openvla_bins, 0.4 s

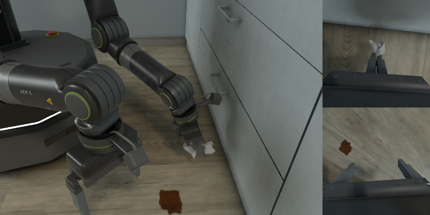R -93 150 491, 0 81 58, -66 43 -61, 110. L 110 117 767, 35 75 56, 7 58 -81, 4. Camera 607, 0 -82 -58

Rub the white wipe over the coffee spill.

128 128 128 128 128 128 255 120 133 113 128 174 162 12
